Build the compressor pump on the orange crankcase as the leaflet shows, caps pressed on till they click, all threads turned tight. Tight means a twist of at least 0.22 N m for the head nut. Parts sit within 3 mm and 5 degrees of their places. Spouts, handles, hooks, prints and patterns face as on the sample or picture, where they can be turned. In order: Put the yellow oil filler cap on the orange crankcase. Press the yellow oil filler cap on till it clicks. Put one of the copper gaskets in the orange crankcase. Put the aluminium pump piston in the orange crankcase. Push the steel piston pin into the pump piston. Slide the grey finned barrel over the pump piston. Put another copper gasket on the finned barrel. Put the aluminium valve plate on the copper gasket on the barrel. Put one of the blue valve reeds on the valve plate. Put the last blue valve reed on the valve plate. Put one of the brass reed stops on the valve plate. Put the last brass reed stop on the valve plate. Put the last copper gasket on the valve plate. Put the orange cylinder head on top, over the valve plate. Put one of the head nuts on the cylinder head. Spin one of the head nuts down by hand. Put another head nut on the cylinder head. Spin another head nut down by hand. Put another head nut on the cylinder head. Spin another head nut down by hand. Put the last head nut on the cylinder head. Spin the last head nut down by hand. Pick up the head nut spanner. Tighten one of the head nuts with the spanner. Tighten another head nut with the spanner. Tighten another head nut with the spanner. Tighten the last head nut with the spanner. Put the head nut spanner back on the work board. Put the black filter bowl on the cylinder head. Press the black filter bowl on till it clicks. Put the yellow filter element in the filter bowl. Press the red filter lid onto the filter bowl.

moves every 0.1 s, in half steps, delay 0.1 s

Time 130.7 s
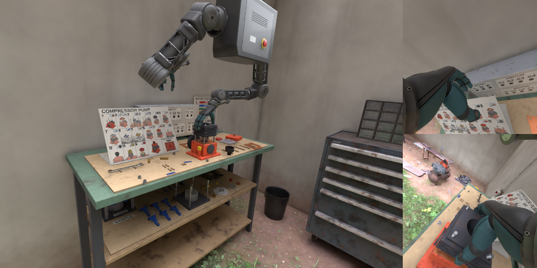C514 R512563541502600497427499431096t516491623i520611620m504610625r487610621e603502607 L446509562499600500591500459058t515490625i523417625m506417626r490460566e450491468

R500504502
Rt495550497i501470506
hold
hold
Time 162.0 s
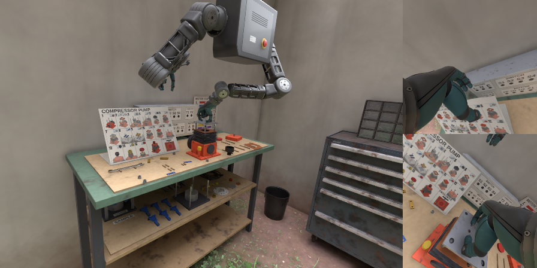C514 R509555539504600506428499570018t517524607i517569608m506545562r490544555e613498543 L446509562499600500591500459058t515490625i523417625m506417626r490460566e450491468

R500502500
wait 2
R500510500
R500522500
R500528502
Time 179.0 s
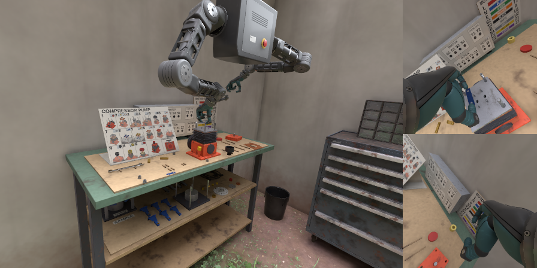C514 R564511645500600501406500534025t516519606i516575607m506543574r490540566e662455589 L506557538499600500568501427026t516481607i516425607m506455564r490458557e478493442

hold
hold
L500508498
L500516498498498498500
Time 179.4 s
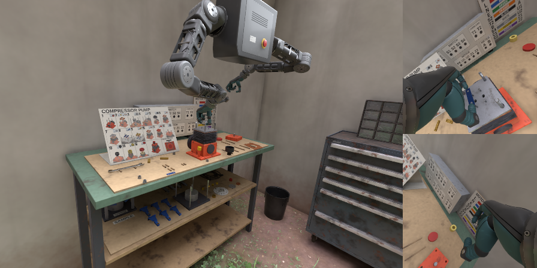C514 R564511645500600501406500534025t516519606i516575607m506543574r490540566e662455589 L507558538499600500569501427026t516481607i516425607m506455564r490458557e478493442

L500516500
L500512502
L498510500
L498510498
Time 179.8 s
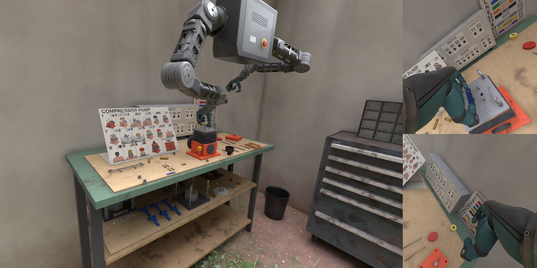C514 R564511645500600501406500534025t516519606i516575607m506543574r490540566e662455589 L507561538500600499569500428026t516481607i516425607m506455564r490458557e479494442

L500510500
L500510500
L500514500
L500516500
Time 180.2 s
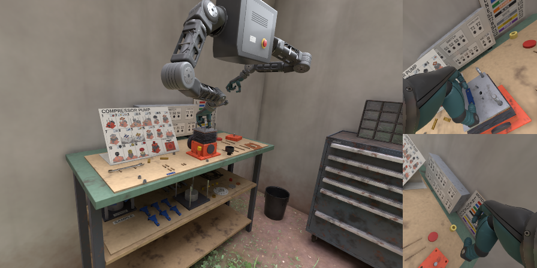C514 R564511645500600501406500534025t516519606i516575607m506543574r490540566e662455589 L506563538500600499569500428026t516481607i516425607m506455564r490458557e479494442

L500512500
hold
hold
hold
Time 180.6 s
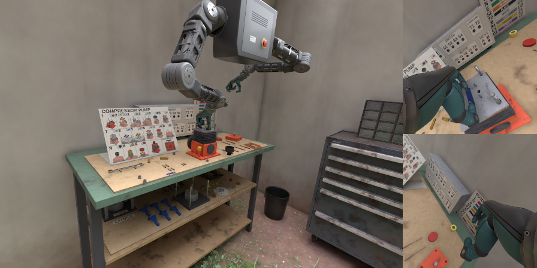C514 R564511645500600501406500534025t516519606i516575607m506543574r490540566e662455589 L506565538499600499569500428026t516481607i516425607m506455564r490458557e479494443

Lt500497499i500503500r500499500
Lt500499500i500501500r500499500
Lt499501500i500499500r500501500
Lt500503501i500497500r500501500
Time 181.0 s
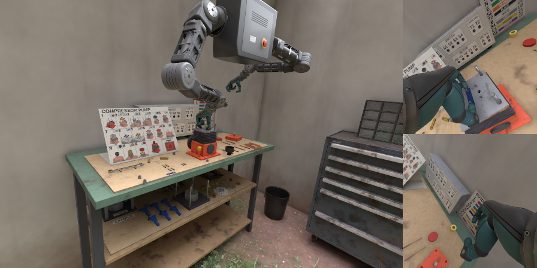C514 R564511645500600501406500534025t516519606i516575607m506543574r490540566e662455589 L506565538500600499569500428026t516481607i516425608m506455564r490458557e479494443

hold
Lt500502500m500501502r500500502
L500498500
L500486500m500500502e492500500
L500472500m500500503r500501502e490498498
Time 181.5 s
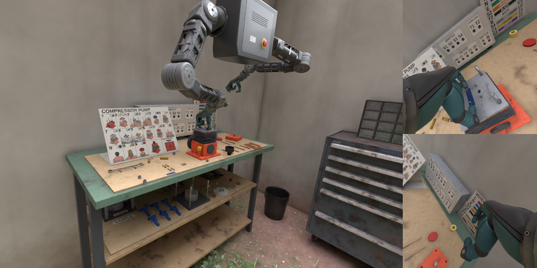C514 R564511645500600501406500534025t516519606i516575607m506543574r490540566e662455589 L506565537500600499569500428029t516484607i516422608m506456566r490459559e479494443

L500450500m500500505r500501504e492494494
L500436500m500500505r500501505e496492492
L500434500m500500505r500500504e496492492
L500442500
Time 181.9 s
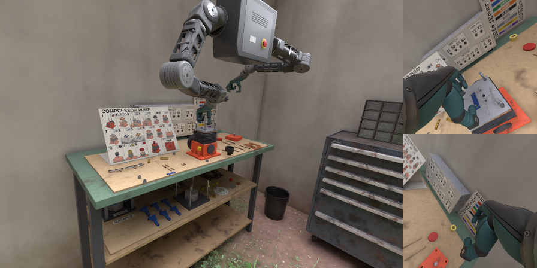C514 R564511645500600501406500534025t516519606i516575607m506543574r490540566e662455589 L506556537500600499569500428030t516484607i516422608m506456571r490460563e478493442

L500458500r500500502
L500474500m500500501
hold
hold
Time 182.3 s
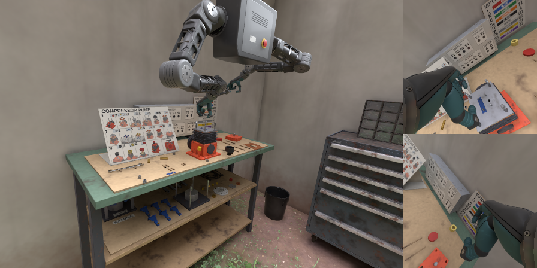C514 R564511645500600501406500534025t516519606i516575607m506543574r490540566e662455589 L506546537500600499569500428030t516484607i516422608m506456574r490460566e478492441

hold
L492500484500490502500t500501501i500499501
L481500461500476502500
L468506433500460500500
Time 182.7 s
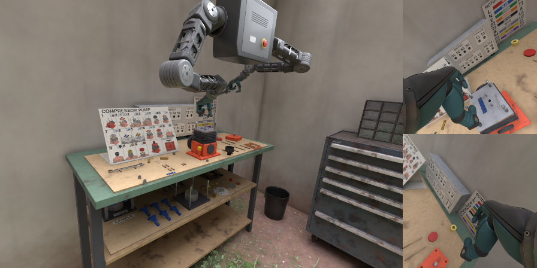C514 R564511645500600501406500534025t516519606i516575607m506543574r490540566e662455589 L506546537499600499571500430030t516484607i516422608m506456574r490460566e478492440

L458516417500450500500
L456534409500444500500e497460460
L460552411500446502500e499468468
L462564413498448502500e503474474
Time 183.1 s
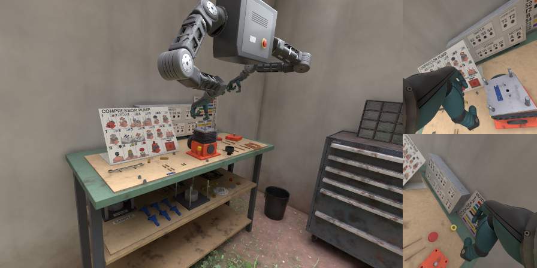C514 R564512645500600501406500534025t516519606i516575607m506543574r490540566e662455589 L498550521499600500590500456031t516485608i516421609m506456574r490460566e478484431

L464566413498448500500e505478478
L462566415500448500500
L462568417500448500500
L464570419500450500500
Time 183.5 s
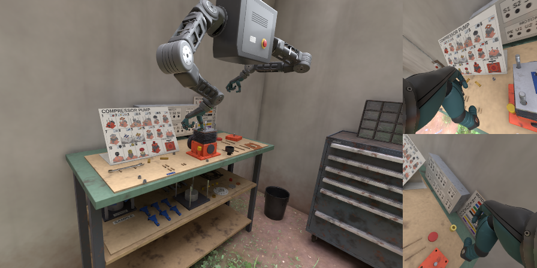C514 R564511645500600501406500534025t516519606i516575607m506543574r490540566e662455589 L490564501499600500600501495031t516485608i516421609m506456574r490460566e479478426

L466570419500450500500
L466572419498452502500
L464572421498452502500e510502500
L464572423500452500500
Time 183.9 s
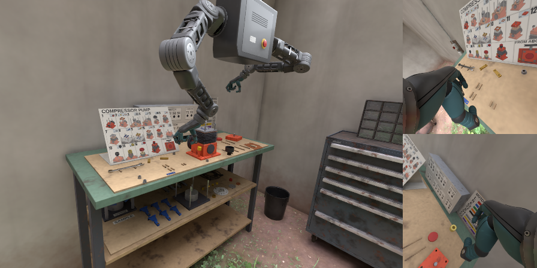C514 R564511645500600501406500534025t516519606i516575607m506543574r490540566e662455589 L483577486499600500597501526031t516485608i516421609m506456574r490460566e481477424

L464570423500452500500
L470566427500456500500
L474556439500462500500
L481538455500474500500
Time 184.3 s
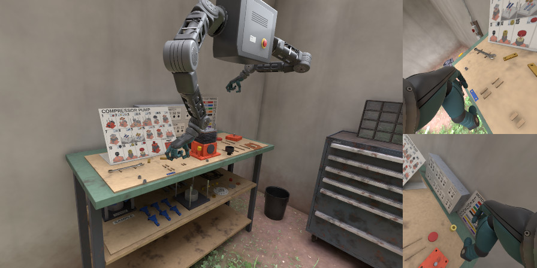C514 R564512645500600501406500534025t516519606i516575607m506543574r490540566e662455589 L476592470499600500583501556031t516485608i516421609m506456574r490460566e484479425

L489524472498484500500
L496512488
L498504498500498500500
hold
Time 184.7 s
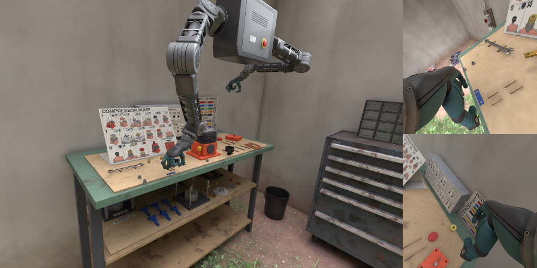C514 R564511645500600501406500534025t516519606i516575607m506543574r490540566e662455589 L473598464499600499574501567031t516485608i516421609m506456574r490460566e485480425

hold
L494508504
L486518506
L484528510
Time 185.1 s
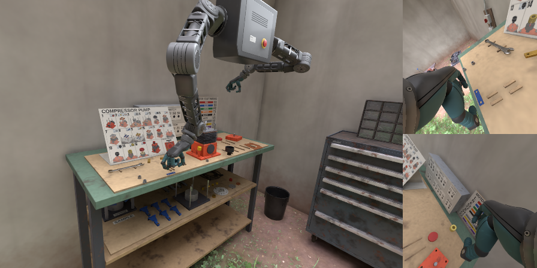C514 R564511645500600501406500534025t516519606i516575607m506543574r490540566e662455589 L473598464499600499575501567031t516485608i516421609m506456574r490460566e485480426

L486532508
L494532506e500520518
L496526502
L498516500
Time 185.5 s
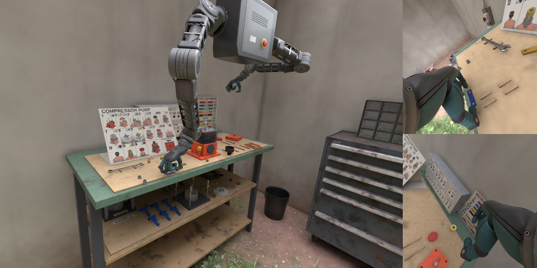C514 R564512645500600501406500534025t516519606i516575607m506543574r490540566e662455589 L470605465499600499575501567031t516485608i516421609m506456574r490460566e486485430

hold
hold
Lt500497499i500505500
Lt500496499
L502506500i500505500
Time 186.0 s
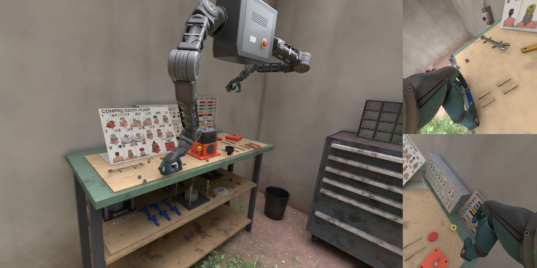C514 R564512645500600501406500534025t516519606i516575607m506543574r490540566e662455589 L470605465499600499574501567030t516484607i516422608m506456574r490460566e486485430

Lt501495500i501505500
hold
Lt500499500i500501500
Lt500497499i500503499m500500498r500500498
Li500504499m500500497r500500497
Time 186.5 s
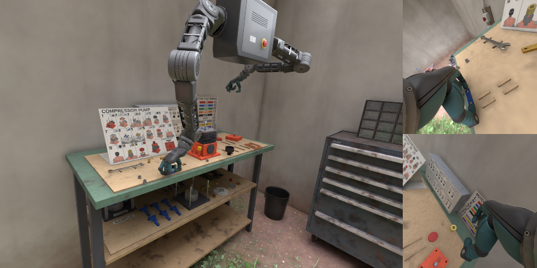C514 R564512645500600501406500534025t516519606i516575607m506543574r490540566e662455589 L470606465499600499574502567025t516481606i516425607m506456574r490460566e486485430

Lm500500497
Lm500500497r500500497
Lm500500497r500500497
L502494500
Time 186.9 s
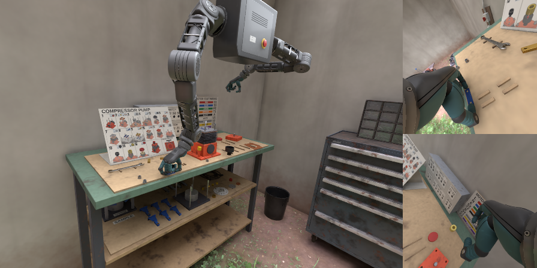C514 R564512645500600501406500534025t516519606i516575607m506543574r490540566e662455589 L470606465499600499575502567025t516481606i516425607m506456570r490460562e486485430

L502484500m500500497r500499497
L502468500
L500456500m500500497r500499498
L500452500
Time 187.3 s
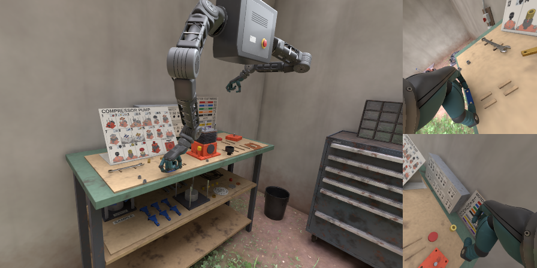C514 R564511645500600501406500534025t516519606i516575607m506543574r490540566e662455589 L470600465499600499575501567025t516481606i516425607m506456566r490459559e485482427

L500454500m500499498r500499498
L500466500
L500478500
L500490500
